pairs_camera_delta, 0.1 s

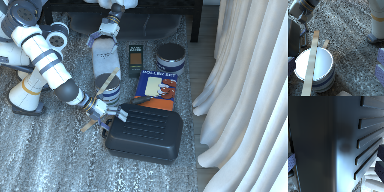R -119 125 1745, 74 56 37, 64 -42 -64, 120. L -213 -223 1881, -37 91 -18, -90 -30 32, 120. Camera 1471, 1 -68 -73

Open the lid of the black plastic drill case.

R: position x=+2 y=-10 z=-11 rotation rx=-0.6 ry=+1.6 rz=-1.5 | L: position x=+0 y=+0 z=+0
